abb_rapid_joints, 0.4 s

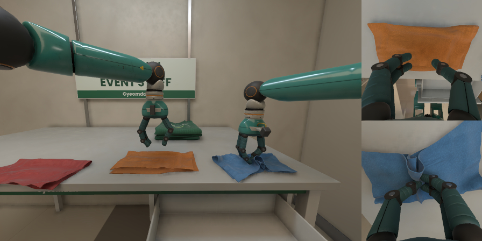R joints 86 53 -61 70 81 -87 -54, 605 -249 819, 0 0 -100, 1 100 0, 0, tips 0 -8 146, 12 5 147, -12 5 146. L joints 103 36 -71 62 -93 89 -43, 615 89 879, 1 0 -100, -1 -100 0, 40, tips 0 29 146, 12 -28 147, -12 -28 147. Torso joints 427. Base. Head 0 9. Camera 195 0 1020, 99 0 -15, 0 -100 0
T_ROB_R: MoveAbsJ [86.4,52.6,-61.3,70.1,80.7,-87.2,-54.4], vmax, fine, tool0;
T_ROB_R: g_MoveTo 0.0;
T_ROB_R: Set_thumb [0.0,-8.5,145.8];
T_ROB_R: Set_index [11.5,4.9,147.1];
T_ROB_R: Set_middle [-11.5,4.6,146.4];
T_ROB_L: MoveAbsJ [102.8,36.4,-71.4,62.2,-93.0,88.9,-43.1], vmax, fine, tool0;
T_ROB_L: g_MoveTo 40.0;
T_ROB_L: Set_thumb [0.0,29.1,145.5];
T_ROB_L: Set_index [11.5,-28.2,146.9];
T_ROB_L: Set_middle [-11.5,-27.9,146.6];
Set_torso [426.5];
Set_base [0.0,0.0,0.0];
Set_head [0.0,8.6];

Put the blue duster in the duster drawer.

T_ROB_R: MoveAbsJ [87.4,53.4,-60.4,70.8,81.6,-88.8,-54.3], vmax, fine, tool0;
T_ROB_R: Set_thumb [0.0,19.7,129.2];
T_ROB_R: Set_index [11.5,-16.3,135.4];
T_ROB_R: Set_middle [-11.5,-14.9,136.2];
T_ROB_L: g_MoveTo 39.6;
T_ROB_L: Set_thumb [0.0,29.1,145.6];
T_ROB_L: Set_index [11.5,-27.5,146.4];
T_ROB_L: Set_middle [-11.5,-27.2,146.2];
Set_head [-0.2,8.6];
